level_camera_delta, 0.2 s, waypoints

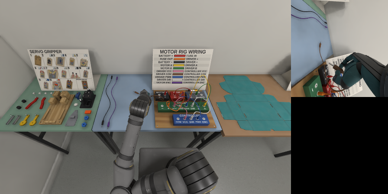R 23 524 396, 45 84 29, -26 -19 95, 0, tips 16 32 90, 15 51 91, 5 38 52. Base. Head 0 52. Camera 700, 0 79 62, 100 0 0

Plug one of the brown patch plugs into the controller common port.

Rt500507497i501493497m500500500
